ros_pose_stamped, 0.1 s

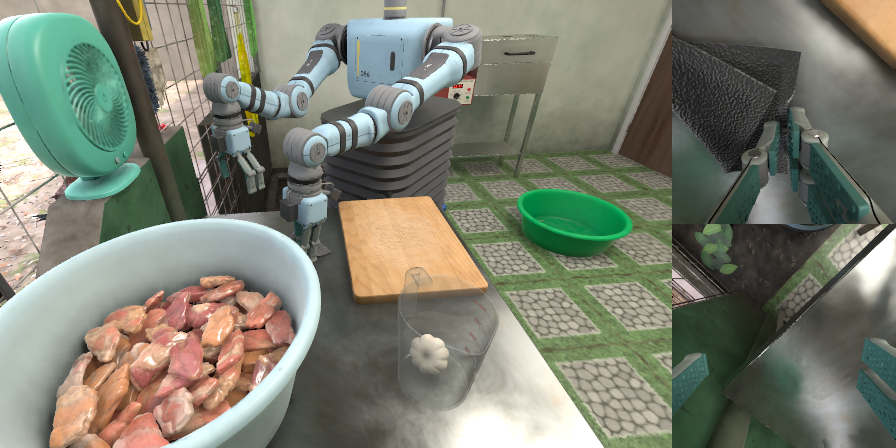R 527 -114 86, 0 0 -100, 0 100 0, 120. L 582 163 22, 10 -2 -99, 15 99 -1, 7. Camera 967 597 463, -63 -56 -54, -65 76 -3
right_pose: {position: {x: 0.5271, y: -0.1140, z: 0.0860}, orientation: {x: 0.000, y: -1.000, z: 0.000, w: 0.000}}
right_gripper: {position: 0.1200}
left_pose: {position: {x: 0.5816, y: 0.1633, z: 0.0219}, orientation: {x: 0.075, y: 0.996, z: -0.007, w: 0.050}}
left_gripper: {position: 0.0073}

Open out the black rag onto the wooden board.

right_pose: {position: {x: 0.5270, y: -0.1139, z: 0.0861}, orientation: {x: 0.000, y: -1.000, z: 0.000, w: 0.000}}
left_pose: {position: {x: 0.5814, y: 0.1593, z: 0.0207}, orientation: {x: 0.071, y: 0.996, z: -0.007, w: 0.050}}
left_gripper: {position: 0.0024}
